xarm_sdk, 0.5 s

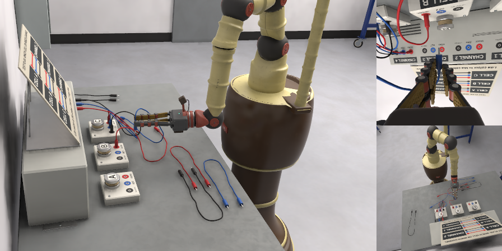R 621 142 975, 97 -22 -9, 22 97 5, 11. Base. Camera 927 1516 1736, -30 -83 -48, -95 30 8
arm.set_servo_cartesian([621.3, 142.4, 975.4, 151.2, 83.9, 138.6])
arm.set_gripper_position(73)
base.move(0.0, 0.0, 0.0)

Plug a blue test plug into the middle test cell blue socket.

arm.set_servo_cartesian([678.5, 147.3, 916.2, 183.6, 85.4, 172.2])
arm.set_gripper_position(3)
base.move(0.0, -0.2, 0.0)
